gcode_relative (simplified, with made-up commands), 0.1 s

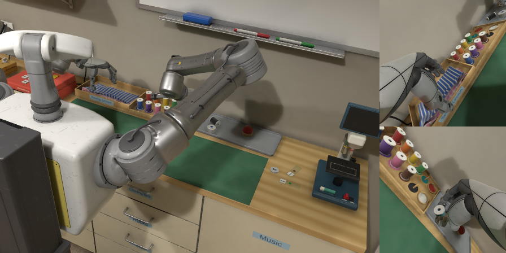R 654 -129 98, 16 -29 -94, 98 16 12, 21, tips 16 32 134, 25 70 136, 7 70 135, -11 64 131. L 656 288 118, 12 -6 -99, -88 46 -14, 77, tips 11 -4 134, 25 -97 135, 6 -98 135, -12 -98 131. Base. Camera -465 -562 851, 77 30 -56, 40 -91 7

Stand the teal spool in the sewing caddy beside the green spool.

T1 G91 G1 X5.7 Y3.8 Z0.8 A2.9 B0.1 C-0.9 S6.6
T1 M100 (thumb) 0.5 0.9 0.0
T2 G91 G1 X0.0 Y0.0 Z0.0 A0.0 B0.0 C0.0 S76.8
